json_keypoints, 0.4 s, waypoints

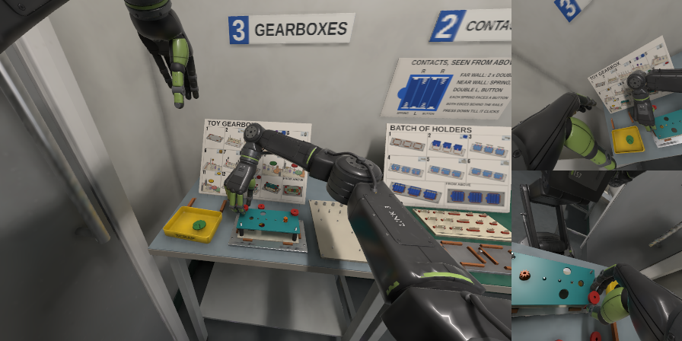R 524 -198 61, -2 -2 -100, -54 84 -1, 23, tips 15 27 124, 24 65 125, 6 65 125, -9 40 66, -21 39 59. L 523 -82 390, -1 0 -100, -94 34 1, 96, tips 15 12 123, 21 -106 124, 4 -106 125, -13 -107 121, -28 -104 102. Base. Camera 105 -40 446, 79 -37 -50, -42 -91 0
{"right": {"points": [526.2, -195.2, 181.2, 535.4, -215.6, 61.4, 512.3, -179.6, 61.1], "thumb": [14.8, 27.3, 124.4], "index": [24.0, 65.3, 125.1], "middle": [6.2, 64.7, 125.0], "ring": [-9.5, 40.4, 66.4], "little": [-21.1, 39.2, 59.5]}, "left": {"points": [524.6, -81.9, 510.3, 468.7, -62.8, 390.8, 577.9, -101.7, 389.7], "thumb": [14.7, 12.2, 123.0], "index": [21.4, -106.2, 124.1], "middle": [4.1, -105.9, 125.5], "ring": [-12.8, -107.3, 121.4], "little": [-28.4, -104.2, 102.4]}, "base": [0.0, 0.0, 0.000]}

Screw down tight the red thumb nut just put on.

{"right": {"points": [524.2, -194.4, 180.1, 525.7, -208.0, 60.3, 519.3, -186.0, 59.9], "thumb": [16.7, 43.0, 120.5], "index": [22.9, 59.3, 123.6], "middle": [6.2, 58.5, 122.7], "ring": [-9.5, 40.4, 63.4], "little": [-21.1, 39.2, 56.5]}, "left": {"points": [524.4, -82.0, 510.3, 468.5, -62.9, 390.9, 577.8, -101.8, 389.8], "thumb": [14.8, 11.5, 123.4], "index": [21.3, -105.9, 124.2], "middle": [4.1, -106.1, 125.5], "ring": [-12.7, -106.5, 121.4], "little": [-27.9, -103.4, 102.7]}}
